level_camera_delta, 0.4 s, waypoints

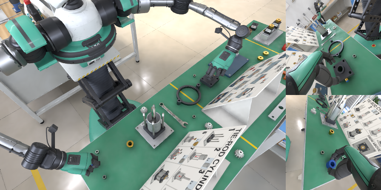R -269 711 198, -1 100 2, 100 1 6, 23, tips 16 26 124, 24 65 125, 7 64 125, -10 40 62, -21 40 55. L 306 667 612, 0 100 0, 76 0 65, 50, tips 15 -14 124, 23 -79 125, 6 -79 126, -10 -40 66, -21 -39 59. Base. Camera 733, -6 80 60, 100 8 0

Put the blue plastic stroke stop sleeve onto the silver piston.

R509459505500503500485t500511498i500495499m499493498r500501496l500500498 Lt500500500m500500500r500500499l500500500 B500500500
